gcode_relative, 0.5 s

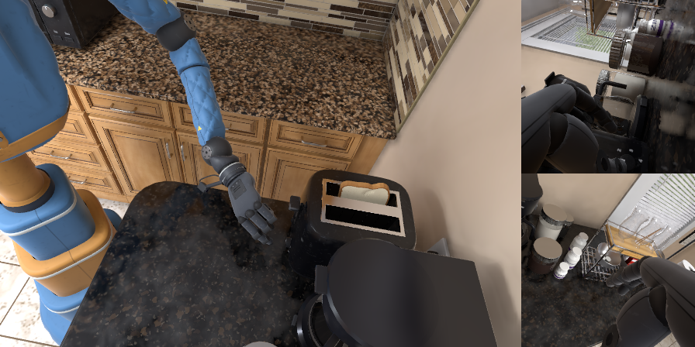R 430 43 416, 0 0 -100, 100 0 0, 96, tips 17 -13 122, 29 106 123, 6 107 125, -18 107 121. L 502 431 69, 71 38 -59, -69 50 -52, 19, tips 16 -22 124, 26 -71 125, 6 -44 75, -13 -41 66. Camera 723 180 700, -45 41 -79, 58 81 8

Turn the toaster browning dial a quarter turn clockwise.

T1 G91 G1 X0.0 Y-0.1 Z0.0
T2 G91 G1 X2.1 Y1.6 Z-9.5 A-0.4 B-0.5 C-0.3 S18.6
